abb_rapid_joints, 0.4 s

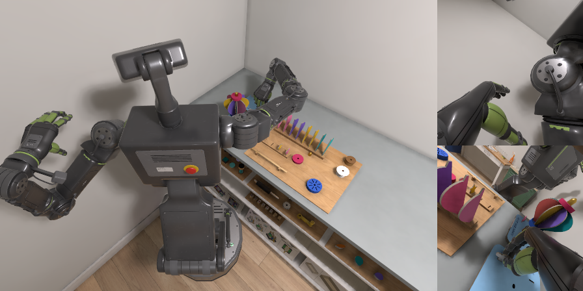R joints 74 48 -79 55 112 -110 -128, 457 -365 54, -4 2 -100, -74 67 4, 0, tips 15 37 124, 23 53 126, 7 53 125, -10 41 63, -21 39 57. L joints 138 138 -10 130 148 -110 7, 10 343 374, 69 14 -71, -73 17 -66, 96, tips 15 12 123, 21 -106 124, 4 -106 125, -13 -107 122, -28 -104 102. Torso joints 439. Base. Camera -441 -162 879, 61 3 -79, 0 -100 -4
T_ROB_R: MoveAbsJ [74.4,47.6,-78.6,54.6,111.5,-109.9,-127.7], vmax, fine, tool0;
T_ROB_R: g_MoveTo 0.3;
T_ROB_R: Set_thumb [15.3,37.4,124.3];
T_ROB_R: Set_index [23.4,52.7,125.5];
T_ROB_R: Set_middle [6.7,52.6,125.2];
T_ROB_R: Set_ring [-9.6,41.1,62.9];
T_ROB_R: Set_little [-21.4,39.2,56.9];
T_ROB_L: MoveAbsJ [138.4,138.4,-10.3,130.4,147.8,-109.8,7.2], vmax, fine, tool0;
T_ROB_L: g_MoveTo 96.0;
T_ROB_L: Set_thumb [15.0,12.0,123.1];
T_ROB_L: Set_index [21.1,-105.7,124.2];
T_ROB_L: Set_middle [4.0,-106.2,125.3];
T_ROB_L: Set_ring [-12.5,-106.9,121.5];
T_ROB_L: Set_little [-28.1,-104.4,102.2];
Set_torso [438.9];
Set_base [0.0,0.0,0.0];

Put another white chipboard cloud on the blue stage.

T_ROB_R: MoveAbsJ [73.9,47.4,-78.6,54.2,111.3,-109.6,-128.1], vmax, fine, tool0;
T_ROB_R: g_MoveTo 0.0;
T_ROB_R: Set_thumb [16.0,40.4,123.5];
T_ROB_R: Set_index [23.3,51.2,125.1];
T_ROB_R: Set_middle [6.5,50.9,124.4];
T_ROB_R: Set_ring [-9.6,41.0,63.3];
T_ROB_R: Set_little [-21.2,39.2,56.8];
Set_base [-0.1,-0.1,0.0];
